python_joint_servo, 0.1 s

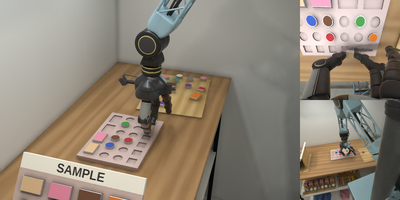R joints -23 43 -21 112 28 30 87, 661 71 57, 0 0 -100, -25 -97 0, 22, tips 0 -23 176, 30 108 169, 0 22 178, -30 107 169. Torso joints 533. Camera 583 1146 694, 7 -89 -46, -100 -9 3
arm.servo_j([-0.406, 0.743, -0.362, 1.962, 0.494, 0.523, 1.523])
arm.gripper.move(0.022)
arm.move_thumb(0.000, -0.023, 0.176)
arm.move_index(0.030, 0.108, 0.169)
arm.move_middle(0.000, 0.022, 0.178)
arm.move_ring(-0.030, 0.107, 0.169)
torso.move(0.533)

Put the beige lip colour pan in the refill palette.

arm.servo_j([-0.476, 0.769, -0.368, 1.904, 0.487, 0.556, 1.581])
arm.gripper.move(0.007)
arm.move_thumb(0.000, -0.020, 0.175)
arm.move_middle(0.000, 0.017, 0.177)
